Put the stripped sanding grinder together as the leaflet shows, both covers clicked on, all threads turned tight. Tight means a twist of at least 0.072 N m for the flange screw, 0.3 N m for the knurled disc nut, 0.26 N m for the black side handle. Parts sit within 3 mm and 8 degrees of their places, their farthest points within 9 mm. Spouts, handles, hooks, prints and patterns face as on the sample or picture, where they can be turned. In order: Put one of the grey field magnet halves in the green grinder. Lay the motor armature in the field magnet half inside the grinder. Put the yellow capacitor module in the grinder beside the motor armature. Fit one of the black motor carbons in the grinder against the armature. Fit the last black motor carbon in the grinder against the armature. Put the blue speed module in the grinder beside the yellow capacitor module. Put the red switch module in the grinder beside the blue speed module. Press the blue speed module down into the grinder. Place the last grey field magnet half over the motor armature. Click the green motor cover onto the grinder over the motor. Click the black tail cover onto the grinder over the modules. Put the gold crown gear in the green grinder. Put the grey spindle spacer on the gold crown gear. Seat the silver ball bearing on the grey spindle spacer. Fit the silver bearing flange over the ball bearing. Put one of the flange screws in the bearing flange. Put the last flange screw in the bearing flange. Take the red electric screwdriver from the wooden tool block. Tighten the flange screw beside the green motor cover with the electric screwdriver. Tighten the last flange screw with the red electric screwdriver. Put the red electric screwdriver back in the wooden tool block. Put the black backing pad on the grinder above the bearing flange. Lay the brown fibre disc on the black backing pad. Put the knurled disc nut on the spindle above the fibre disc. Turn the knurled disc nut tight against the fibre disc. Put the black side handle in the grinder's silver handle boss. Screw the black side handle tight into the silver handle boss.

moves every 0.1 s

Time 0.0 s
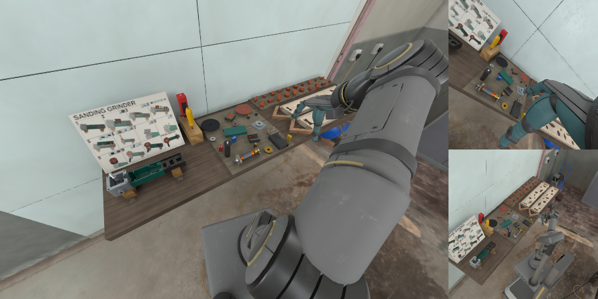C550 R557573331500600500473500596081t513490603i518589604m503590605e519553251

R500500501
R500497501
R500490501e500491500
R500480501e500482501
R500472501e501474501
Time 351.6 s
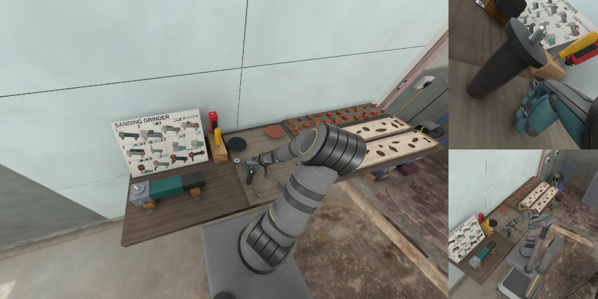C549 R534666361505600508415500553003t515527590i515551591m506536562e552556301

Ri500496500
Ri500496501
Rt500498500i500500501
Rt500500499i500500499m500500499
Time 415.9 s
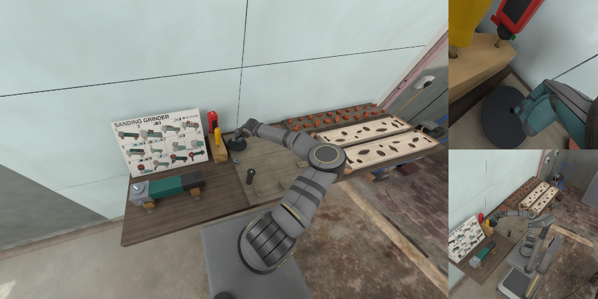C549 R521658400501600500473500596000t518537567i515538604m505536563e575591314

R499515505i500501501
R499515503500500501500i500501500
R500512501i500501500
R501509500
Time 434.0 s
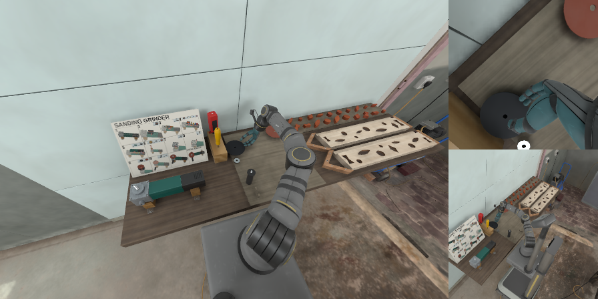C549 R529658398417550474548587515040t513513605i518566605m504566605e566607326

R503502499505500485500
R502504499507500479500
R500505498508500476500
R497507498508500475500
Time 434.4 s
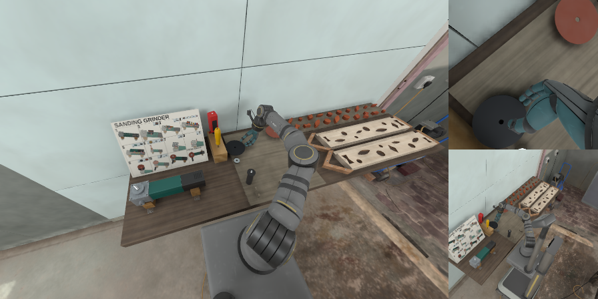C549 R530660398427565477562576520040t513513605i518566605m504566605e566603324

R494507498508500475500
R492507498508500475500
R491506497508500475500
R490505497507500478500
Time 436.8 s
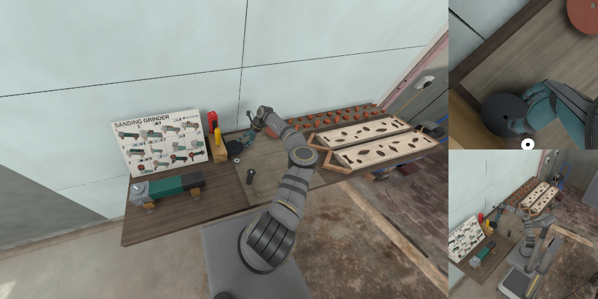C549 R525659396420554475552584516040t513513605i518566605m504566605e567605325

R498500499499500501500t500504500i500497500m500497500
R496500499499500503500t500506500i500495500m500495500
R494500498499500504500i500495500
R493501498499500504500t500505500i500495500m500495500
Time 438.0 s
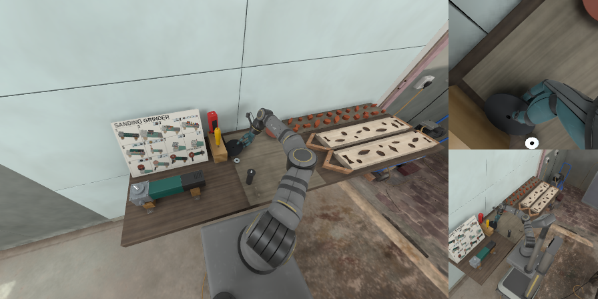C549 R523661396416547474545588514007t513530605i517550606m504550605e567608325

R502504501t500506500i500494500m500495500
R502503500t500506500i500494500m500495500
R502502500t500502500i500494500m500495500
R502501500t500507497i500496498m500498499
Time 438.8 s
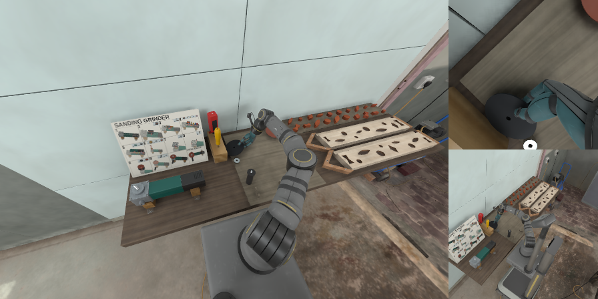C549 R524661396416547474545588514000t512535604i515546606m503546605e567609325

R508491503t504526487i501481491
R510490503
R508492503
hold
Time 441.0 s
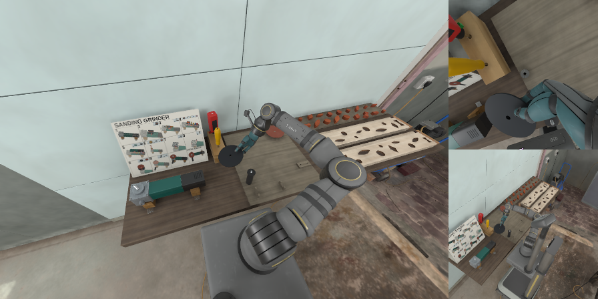C549 R514633358421538452531593522000t513535604i518545606m502546605e584595304

R442497447497490504500
R439497451497490504500
R437497454498490504500
R436497456498491504500
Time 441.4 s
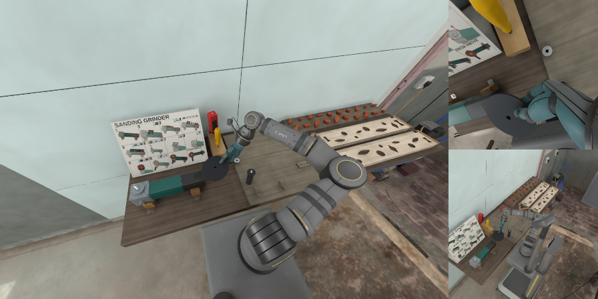C549 R497632342425533443525594522000t512535604i517545605m502546605e583594306

R434497458498491504500
R433497460497491504500
R431497464497491504500
R430496467497491504500
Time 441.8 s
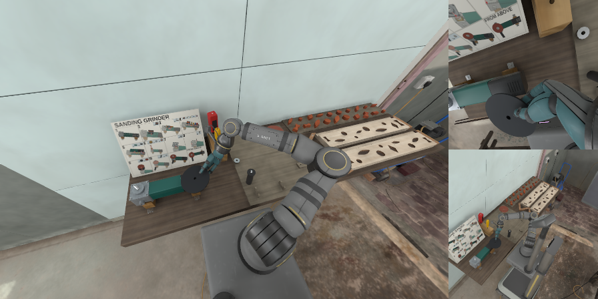C549 R477631329430529435519596522000t512535604i516545605m502546605e575593314

R428496472497491504500
R426496476497490504500
R424496483497490504500e433499535
R423496489497490504500
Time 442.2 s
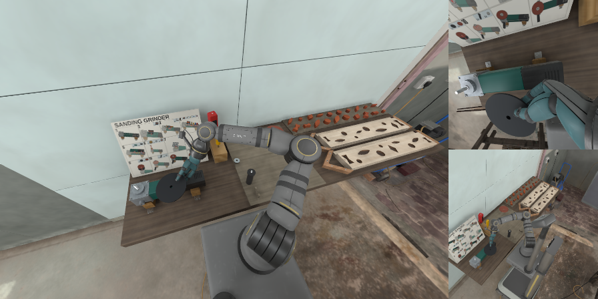C549 R455629321436525427514597521000t512535604i516545605m502546605e559593326

R422495497496490504500
R423494506496489504500
R427495515496489504500
R435497521496489504500
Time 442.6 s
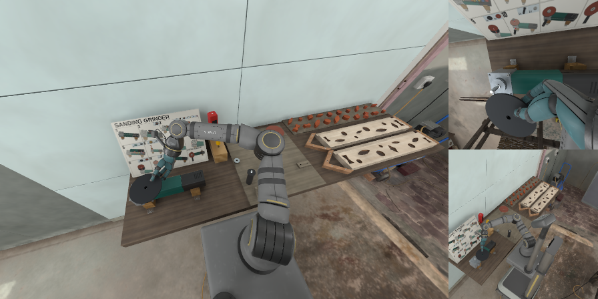C549 R432627321444519419508598518000t512535604i516545605m502546605e535596333

R450503521497490503500
R466507518497492503500
R481507512
hold
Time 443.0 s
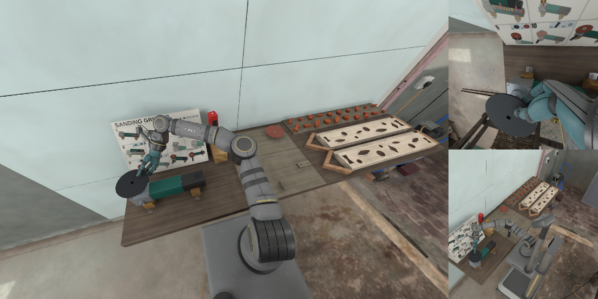C549 R419629326452515413503599515000t512535604i516545605m502546605e517601333

hold
hold
R501500501
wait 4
R502499500
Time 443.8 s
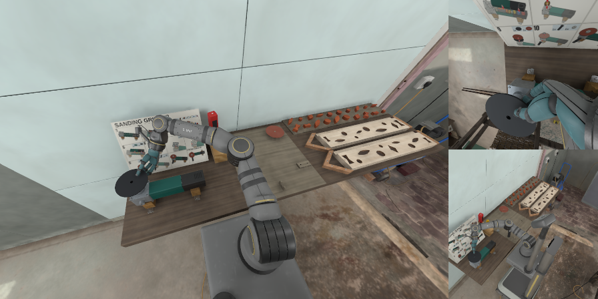C549 R418629327452514413503599515000t512535604i516545605m502546605e515602333

hold
hold
hold
hold
R501503500498499500500
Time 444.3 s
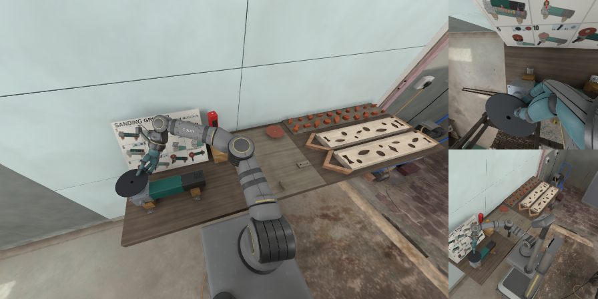C549 R419629327452514413503599515000t512535604i516545605m502546605e515602333

R501506500497499500500
R501508500e497513502
R501508500498500500500e500513502
R501507500
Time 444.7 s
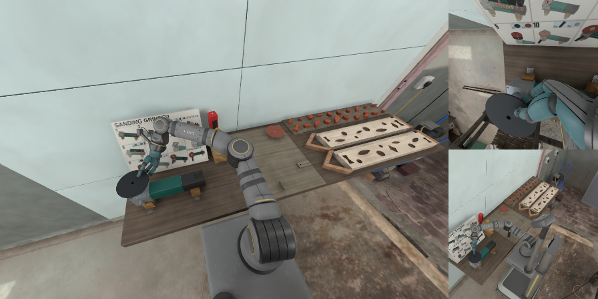C549 R419631327453512413503599512000t512535604i516545605m502546605e515605333

R501507500
R501507500
R501508500t502526487i500481490m502492497
R501509500
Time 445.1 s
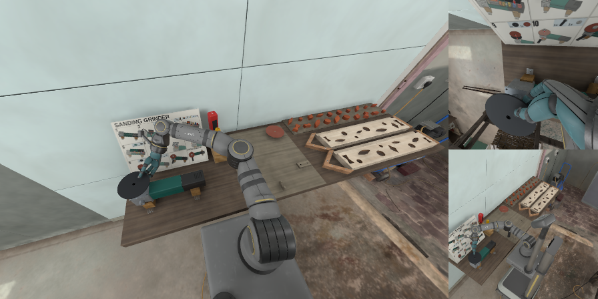C549 R419634327453512413503599512000t512535604i517545605m504546605e515606333

R501509500
R500507500
hold
hold
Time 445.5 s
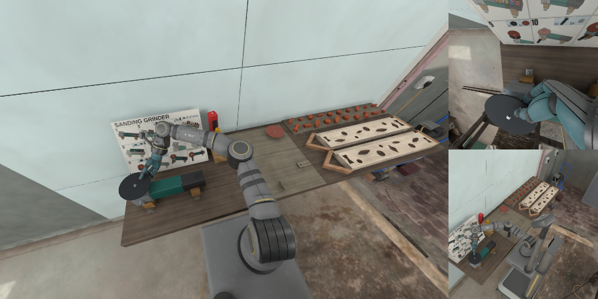C549 R419636327453512413503599512000t512534604i517545605m505546605e515607334

hold
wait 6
R500499500t501514495i500490496m499496498
Rt500499500i500499500m500499500
Ri500501500m500501500
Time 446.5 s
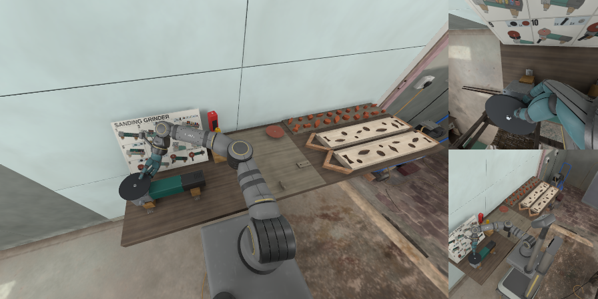C549 R418636327453512413503599512000t512533605i517545605m504546605e515608333

Rt500499500i500502500m501502500
R501499501t500499500i500502500m501503500
R502499504t500498500i500503500m501503500
R505500509t500493499i500506499m500506500
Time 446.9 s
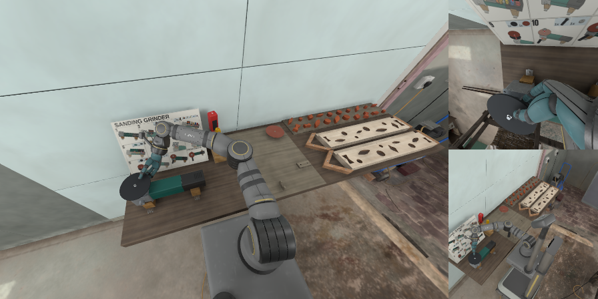C549 R418636327453512413503599512005t512531605i517548606m505549605e515608333

R507501514t500495500m499504500
R509502517i501504500
R509502519t501499500m499501500
R508501517m499500500
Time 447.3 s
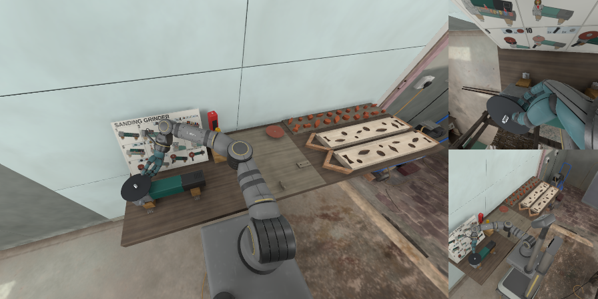C549 R420636332453512413503599512014t512526605i518553605m504553605e515608334

R507501514i500499500
R505500509
R503500505
hold
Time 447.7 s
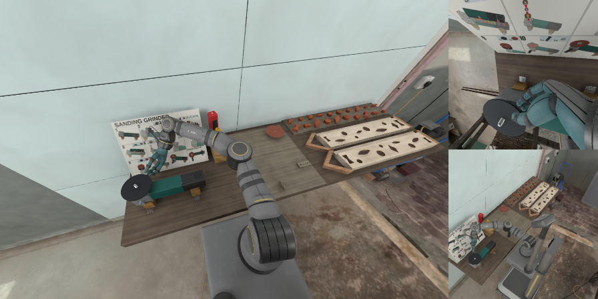C549 R422637335453512413503599512014t513526604i518553605m504553605e515608333

hold
hold
R501493500500502500500
R502486500501504499500
R504482501502511499500
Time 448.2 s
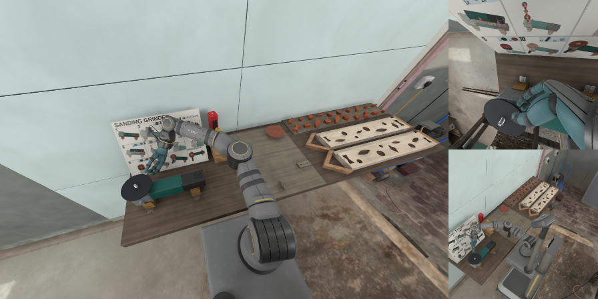C549 R422636335452512413503599512013t513526604i518553605m504553605e515608334

R508482502503517498500t500497500i500503500m500503500
R513484503504522497500t500494500i500506500m500506500
R518486505504525496500t500494500
R523488507504526496500
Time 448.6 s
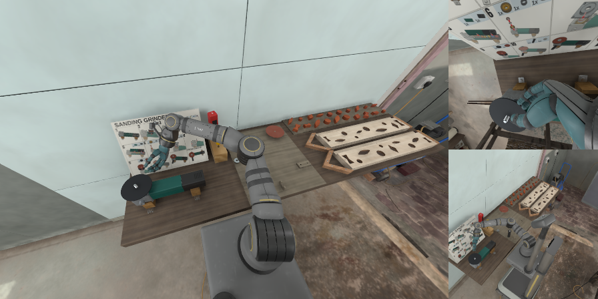C549 R424631337436517425508599515023t513522605i518557605m504557605e526602335

R526490509504527496500
R531490511504527495500
R535490513503527495500
R539489515503526494500
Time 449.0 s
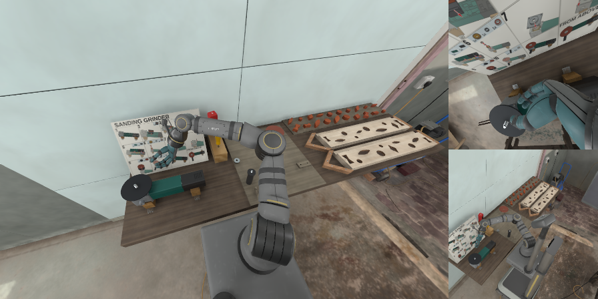C549 R432628340418523447517597515026t513520604i518558605m504559605e541594332

R543489517502526494500
R546489520502526494500
R549490522502526494500
R553490523501526494500
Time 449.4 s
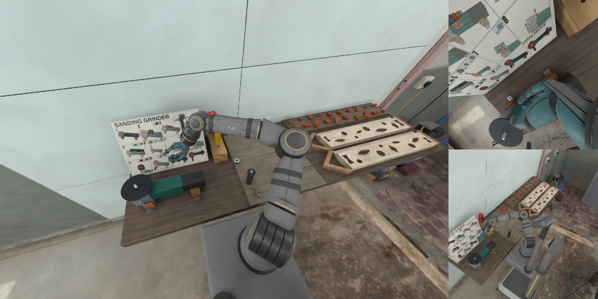C549 R445625347409529472527596511026t513520604i518558605m504559605e554586325

R555491525501527494500
R558491526500527494500
R560492528500527494500e529477462
R562493529500526493500
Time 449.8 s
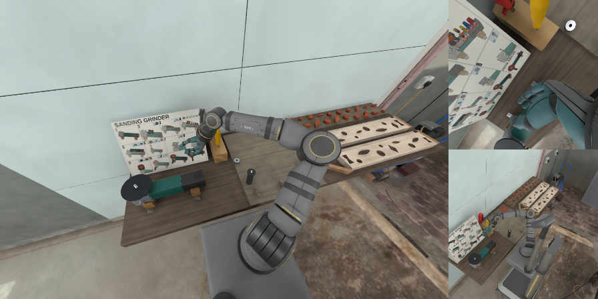C549 R462622356406535498535594503026t513520604i518558605m504559605e565579314

R564494530499526493500
R566496531499526494500
R567498532498527494500
R567500533498527494500
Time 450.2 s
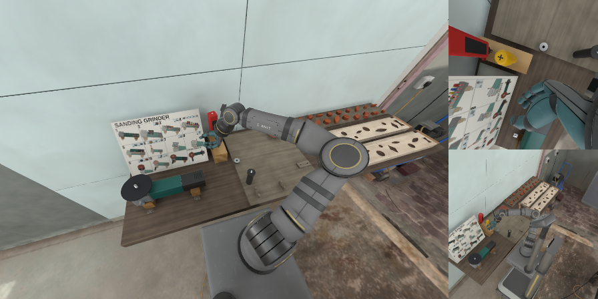C549 R480617368412541524540591492026t513520604i518558605m504559605e570570305

R567502533498527494500
R568505534497527494500
R568508534497527494500e501492484
R568511534496527495500e499493490
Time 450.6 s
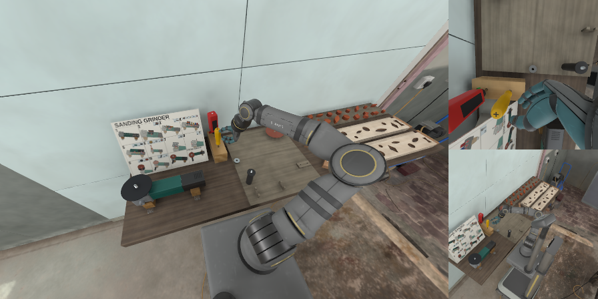C549 R501619379424547546541588478026t513520604i518558605m504559605e572568299

R567513534496527495500
R566515534496527495500
R565517533496527495500
R563518533495527496500
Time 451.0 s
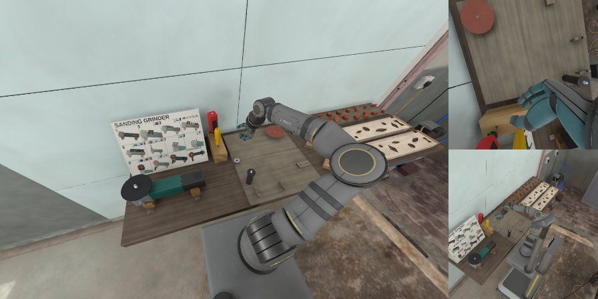C549 R523627387442552562537585463026t513520604i518558605m504559605e573571297

R561519532495527496500
R559521531495527497500
R557522530495527496500
R554522528495527497500
